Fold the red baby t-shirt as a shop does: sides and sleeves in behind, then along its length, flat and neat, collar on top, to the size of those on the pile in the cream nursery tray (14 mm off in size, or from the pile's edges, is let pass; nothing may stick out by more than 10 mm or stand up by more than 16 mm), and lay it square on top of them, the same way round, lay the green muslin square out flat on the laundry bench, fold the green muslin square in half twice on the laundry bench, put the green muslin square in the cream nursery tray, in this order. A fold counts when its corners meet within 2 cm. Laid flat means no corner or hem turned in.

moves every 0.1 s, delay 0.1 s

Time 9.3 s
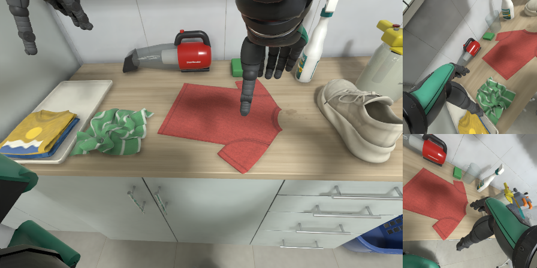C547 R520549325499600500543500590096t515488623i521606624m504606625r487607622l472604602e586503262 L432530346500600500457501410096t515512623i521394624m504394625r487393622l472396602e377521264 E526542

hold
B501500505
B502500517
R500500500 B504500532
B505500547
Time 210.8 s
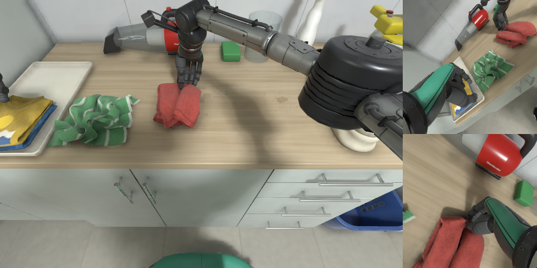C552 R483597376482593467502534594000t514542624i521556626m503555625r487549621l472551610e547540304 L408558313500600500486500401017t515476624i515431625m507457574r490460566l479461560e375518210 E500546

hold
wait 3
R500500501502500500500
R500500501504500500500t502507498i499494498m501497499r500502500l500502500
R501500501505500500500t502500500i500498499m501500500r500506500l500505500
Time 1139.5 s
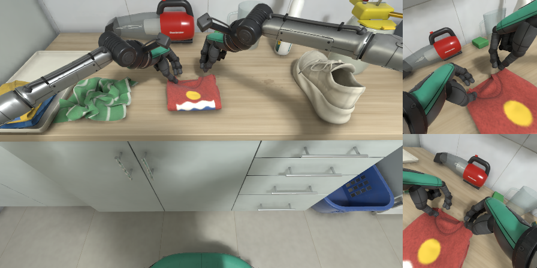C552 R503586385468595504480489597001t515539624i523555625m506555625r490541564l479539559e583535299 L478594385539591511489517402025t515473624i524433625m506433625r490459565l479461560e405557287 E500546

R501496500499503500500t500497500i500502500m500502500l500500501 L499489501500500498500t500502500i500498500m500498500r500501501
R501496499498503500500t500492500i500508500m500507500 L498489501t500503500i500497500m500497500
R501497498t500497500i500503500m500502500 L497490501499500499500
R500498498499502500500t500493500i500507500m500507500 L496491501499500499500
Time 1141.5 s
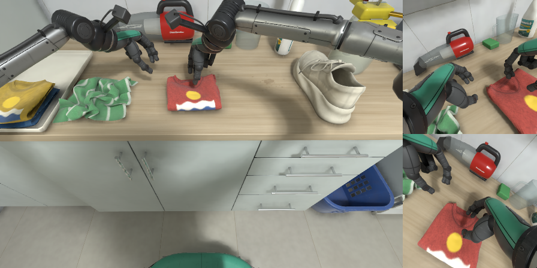C552 R493587375478597492486505599038t515520624i524573625m506573625r490540566l478539560e575532302 L460584385543590507490512401036t515478624i524427625m506427625r490460566l479461560e396552283 E500546

R493503498
R497502499500500499500
R499501500
R500500500
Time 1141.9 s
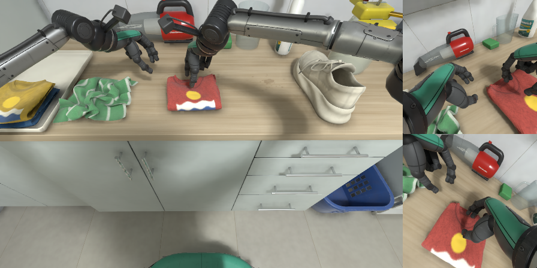C552 R491589374480598492486505599038t515520624i524573625m506573625r490540566l478539560e573532302 L460584385543590507490512401036t515478624i524427625m506427625r490460566l479461560e397552283 E500546

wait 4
R500499500
hold
R500499500
hold
hold
R500502500
R500505500499501499500
R500506499
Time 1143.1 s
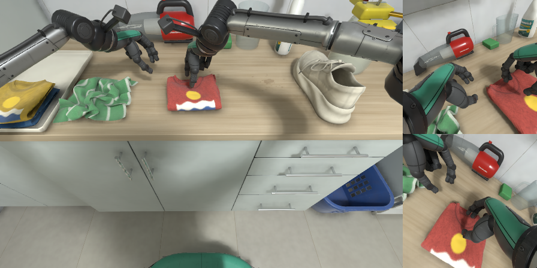C552 R491589375480598492487505599038t515520624i524573625m506573625r490540566l478539560e572532302 L460584385543590507490512401036t515478624i524427625m506427625r490460566l479461560e396552283 E500546

R500506499499502499500
R500506499
R499506499499501499500
R500505499499501499500
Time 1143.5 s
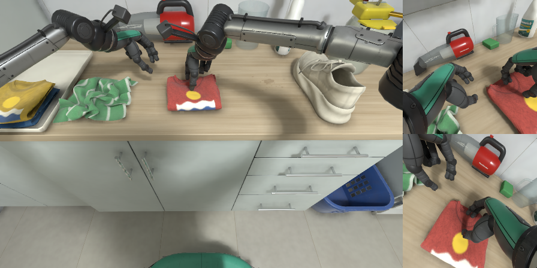C552 R491592374481598491489507599038t515520624i524573625m506573625r490540566l478539560e571533303 L460584385543590507490512401036t515478624i524427625m506427625r490460566l479461560e396552283 E500546

R500505499500502499500
R500506499500502499500
R499506499499501499500
hold
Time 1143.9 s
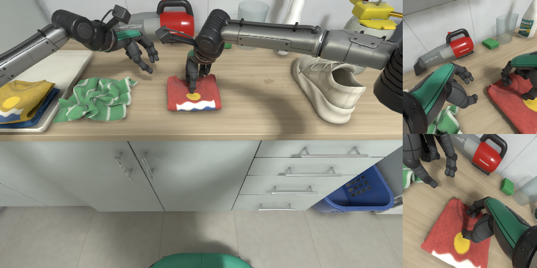C552 R491595374483598490491508599038t515520624i524573625m506573625r490540566l478539560e570534303 L460584385543590507490512401036t515478624i524427625m506427625r490460566l479461560e396552283 E500546

hold
hold
R501500498t500501500m500501500
R501500497499500500500t501507499i500497499m500498499r500500499l501500499
R500499497498500499500t501514498i500493499m500494499r500500497l501500497
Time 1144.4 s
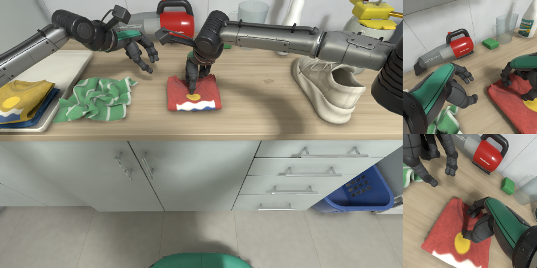C552 R491596374483598490491509599038t515520624i524573625m506573625r490540566l478539560e570534303 L460584385543590507490512401036t515478624i524427625m506427625r490460566l479461560e396552283 E500546

R500499497t501517496i499492498m500492498
R500500497498500500500t501513497i499493499m500493499r500500497l501500497
R501500498t501509498i499494499m500494499r500500497l501500497
R500499498498500500500i500495500m500495500
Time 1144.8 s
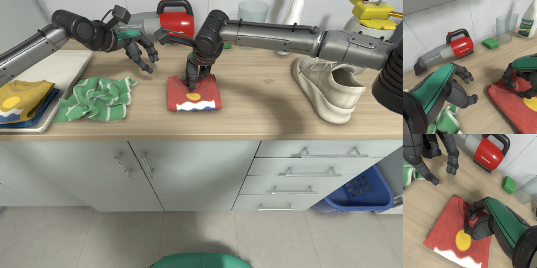C552 R491596372484598487491511599015t516536621i523565624m506566623r490540563l479539557e570534303 L460584385543590507490512401036t515478624i524427625m506427625r490460566l479461560e397552283 E500546

R500499498498500500500t500504500i500496500r500500497l500500498
R500500498498500500500t500504500i500496500m500496500r500500497l500500498
R500500497498500500500t500505499i500496499m500496499l500500498
R500499497t500505499i500496499m500495499r500501498l500501498
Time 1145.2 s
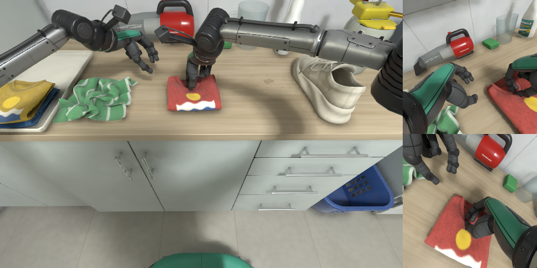C552 R491596372484597484491514599004t516541621i523560624m506561623r490540559l479539554e569534303 L460584385543590507490512401036t515478624i524427625m506427625r490460566l479461560e397552283 E500546

R501499497i500496499m500496499
R501499498t500503499i500497500r499501499
R500499498t500503499i500497500m500498500r499501499l500501499
R500499497502500500500i500497500m500498500
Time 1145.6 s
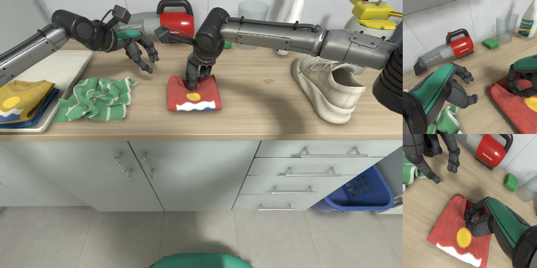C552 R491595370484597484491515598000t516545620i523556623m506556622r490541557l479540552e570534303 L460584385543590507490512401036t515478624i524427625m506427625r490460566l479461560e396552283 E500546

R500499497503501500500t500504499i499496499m500498500r500501499l500501499
Rm500498500r500501499e502495499
R500499499501500500500t500505499i499496499m500498500
Rm500497500r500501499
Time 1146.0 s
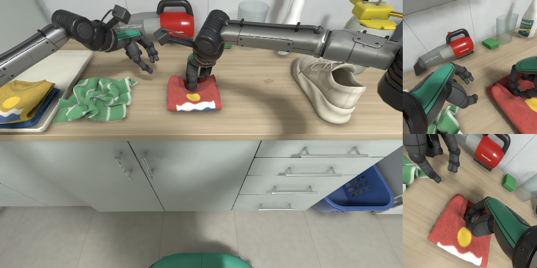C552 R491595370484598486492513599000t516546620i523555624m506555622r490542556l478541551e571533303 L460584385543590507490512401036t515478624i524427625m506427625r490460566l479461560e396552283 E500546

Ri500495499
Rt501506498m500497499
Ri499494499m500497499
hold
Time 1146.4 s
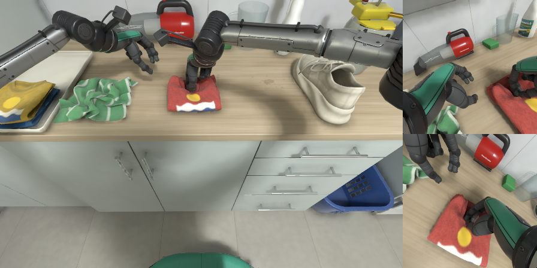C552 R491595370484598487492512599000t516546621i523554624m506553623r490543556l478541551e571533303 L460584385543590507490512401036t515478624i524427625m506427625r490460566l479461560e397552283 E500546

Rt501507498i499494498m500497499
Rm499497499
Rt501508497i499494498m499497499
R500500500m500496499
Ri499493498
hold
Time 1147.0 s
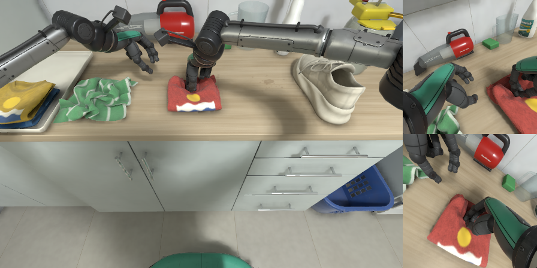C552 R491595370484598487492512599000t516546621i523554625m506552623r490543556l478541551e571533303 L460584385543590507490512401036t515478624i524427625m506427625r490460566l479461560e397552283 E500546

Rt501509496
Ri498493497m499497498
hold
R500499500
R500497500t501509497
R500494501
R500491501
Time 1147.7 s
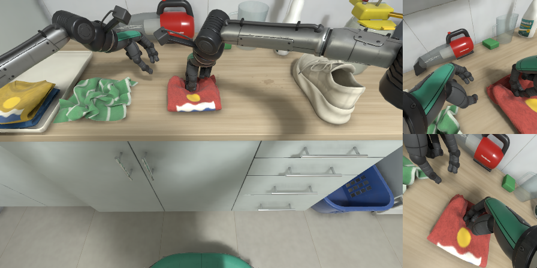C552 R491594370484598487492512599000t516546622i524553625m505551623r490543556l478541551e571533303 L460584385543590507490512401036t515478624i524427625m506427625r490460566l479461560e397552283 E500546

R500490501
R500489502t501509496m500496499
R501489502
R500491501
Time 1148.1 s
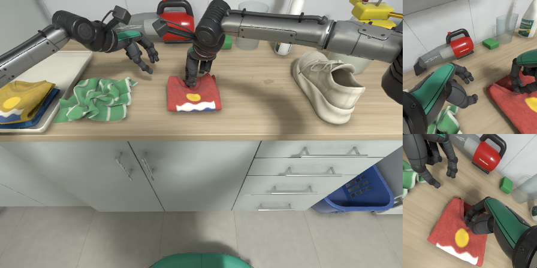C552 R491590371484598487492512599000t516547622i524553625m506551623r490543556l478541551e571531303 L460584385543590507490512401036t515478624i524427625m506427625r490460566l479461560e397552283 E500546

R500493501i498492497
R500495501
hold
Rt500506498i498494498m500498499r500501499l500501499
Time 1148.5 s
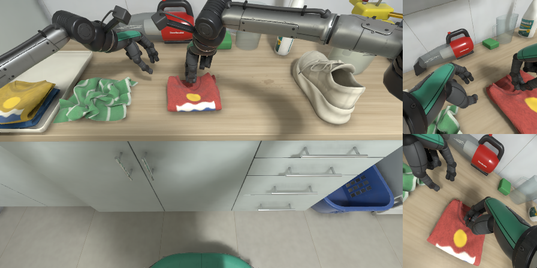C552 R491588371484598487492512599000t516547622i524553625m506550624r490543556l478541551e571530303 L460584385543590507490512401036t515478624i524427625m506427625r490460566l479461560e397552283 E500546

Rt499498501i499498500m501502501
R501500500t499496501i500499500m500503501l500501500 L500499500500499499500t500501500i500499500m500499500
R505498502504502504500t499495501i501500500m500504501r500499502l500499501 L502500499499496499500
R509497504508503508500t499494501i500502500m500504501r500498504l501497504 L505501498499493498500t500502500
R511496504508503509500t499489501i501508500m500508501r500498506l501497508 L508501498500492497500
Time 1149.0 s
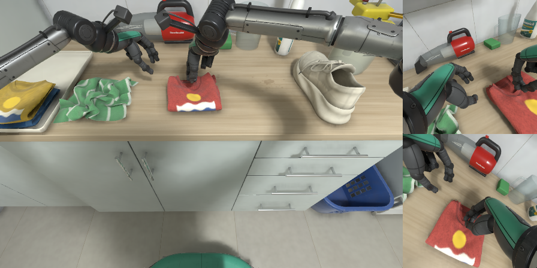C552 R493587372480597491494508600000t515542623i524554625m506554625r490543556l478542551e573530302 L461584385544590508495511401037t515479624i524427625m507427625r490460566l479461560e397552283 E500546

R511496504506502509500t500495501i500504500m500503501r500498509l501498505 L507501498500492497500t500502500i500499500m500499500
R509497505505502508500t500492501i500507500m500507500 L506502498499493498500
R508498506504502507500t500497501i499502500m500502500l500500502 L506502498499493498500i500498500m500498500
R508498506502502507500t500493500i500507500m500507500 L507502498500493498500i500499500
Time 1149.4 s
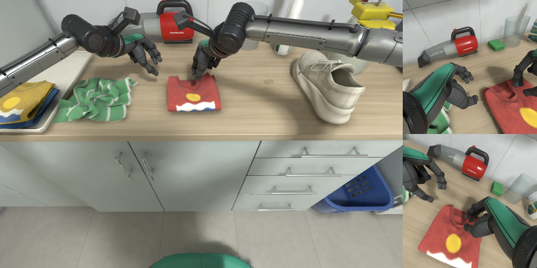C552 R496586375467595501497498600012t515533624i524560625m506560625r490540565l479539557e582533299 L463585384546588512507511401040t515481624i524426625m507426625r490460566l479461560e396553282 E500546

R509499505501503506500t500499500i500501500m500501500e511501495 L507502497500493498500t500501500i500499500
R508500504500503505500t500494500i500506500m500506500l500500502 L507501497500494499500
R507500505500502505500t500499500i500501500m500501500 L507501497500494499500e502500502
R507500505500502505500t500493500i500507500m500507500 L507502498500494499500
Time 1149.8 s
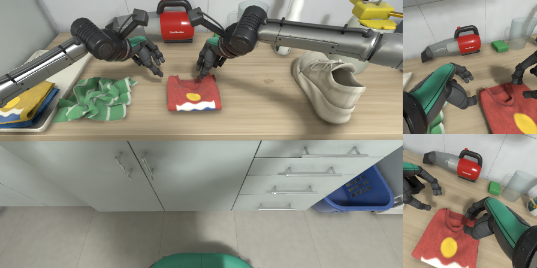C552 R500585377459591504501496600021t515529625i524565626m506565625r490540566l478539559e586533298 L466586383546587517517510402042t514482624i524425625m507424625r490460566l479461560e397555282 E500546

R507500504500502505500t500499500i500501500m500501500 L507502497500494499500t501501500i500499500m500499500
R507500504501502504500t500493500i500506500m500506500 L507502496500494499500
R506500504502502504500t500499500i500501500m500501500 L506502497500493499500
R505501503503502503500t500494500i500506500m500506500 L506502497500493499500
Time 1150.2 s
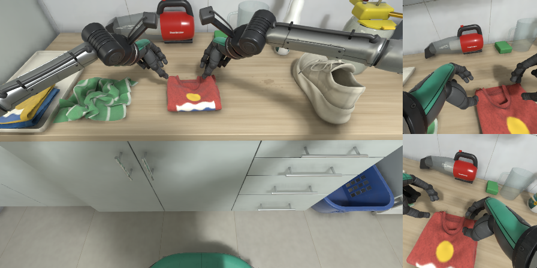C552 R502585379453588506504496600031t515524625i524570626m506570625r490540566l478539560e588535296 L469587382546586522526510404044t515482624i524424625m507424625r490460566l479461560e398556283 E500546

R505502503503502503500t500499500i500501500m500501500 L507502496501494499500
R505501503503502503500t500494500i500505500m500506500 L508502496501494500500
R504501503504502502500 L507502497500494500500
L504501498
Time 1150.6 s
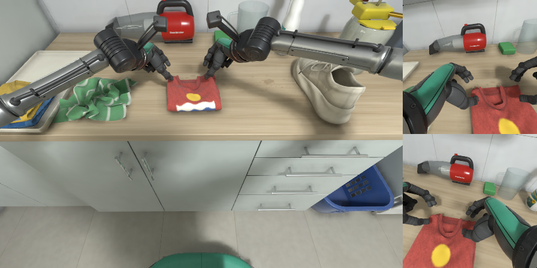C552 R504586381450586511507491599039t514520625i524574626m506574626r490540566l478539560e591537295 L472588381545585527536510407044t515482624i524424625m507423625r490460566l479461560e400558283 E500546

R501500500m500501500
Ri500501500
hold
hold
hold
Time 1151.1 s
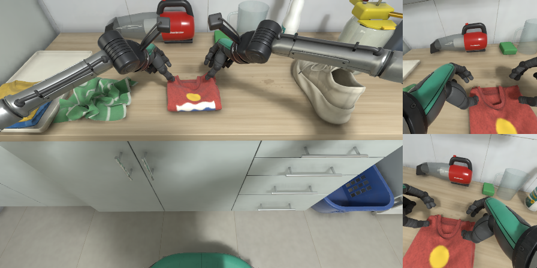C552 R505586381450585513508490599044t514517625i524576626m506577626r490540566l478539560e591538294 L473588381544585527537510408044t515482624i524424625m507423625r490460566l479461560e401559284 E500546

hold
R499502500502501500500 L500502500
R499505500503501499500 L500504500500500501500
R499506499502501499500 L500505499500500502500
R499506499502501499500 L500504499
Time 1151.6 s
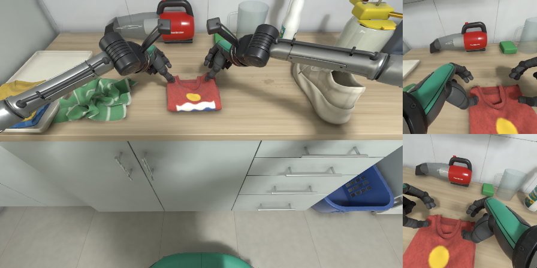C552 R505587382450585516509487599044t514517625i524576626m506577626r490540566l478539560e591539294 L473589381543586527537510408044t515482624i524424625m507423625r490460566l479461560e401559284 E500546

R499506500503501499500 L500505499500499502500
R499506500503501499500 L500505499
R499506500503501499500 L500505499500500501500
R499506499503501499500 L500505500500500501500
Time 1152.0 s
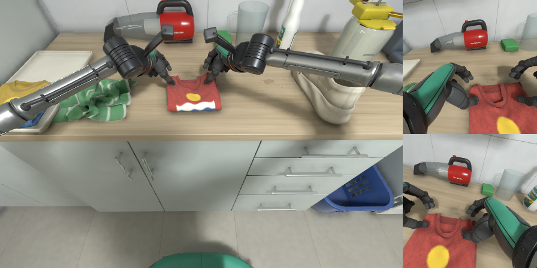C552 R504590382452585520510483598044t514517625i524576626m506577626r490540566l478539560e591541294 L473592380541587528538511408044t515482624i524424625m507423625r490460566l479461560e402560284 E500546

R499506499502501499500 L500505500500500502500
R499505500502501499500 L500504499
R500503500502501499500e499499501 L500502499
Re500497501
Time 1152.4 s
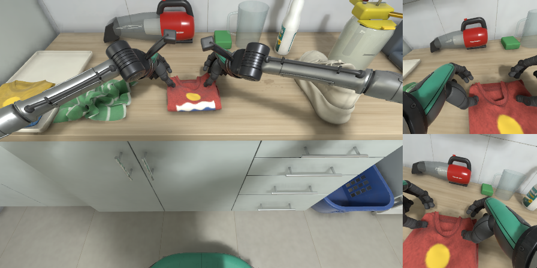C552 R504593382454585523511480597044t514517625i524576626m506577626r490540566l478539560e590544294 L473594380539588527537512408044t515482624i524424625m507423625r490460566l479461560e402560284 E500546

hold
hold
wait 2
R501501500498500501500t501501500i500499500m500499500 L500501500497500500500t500498500i500501500m500502500
R501501500496500502500t501503500i500497500m500497500 L500503500493499501500t500493499i499504500m500504499r500499498l500500498e504494506
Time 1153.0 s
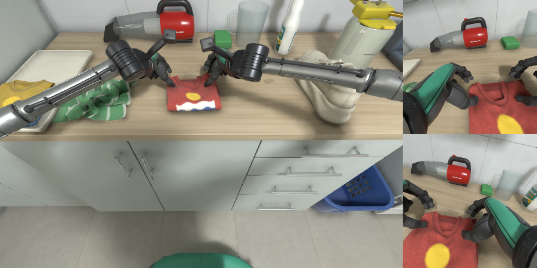C553 R504592382454585524512479597044t514517625i524576626m506577626r490540566l478539560e590543294 L473593380539588528537512408044t515482624i524424625m507423625r490460566l479461560e402560284 E500546

R502501499495501502500t501506499m500497499l501500499 L500503500492499501500t500498500i500501500m500501500r500499500l501500500
R502502499496501502500t500502500m500498500l501500500 L501502500493500500500t500493499i500504499m500504499r500500499l500500499
R502502499497501502500t500504500i500497500m500498500 L501501499495500500500t499500500i500502500m500502500r500500501l500500501
R501501498t500508499i499495499m500496499r500500498l500500498 L501500499497500500500t500498500
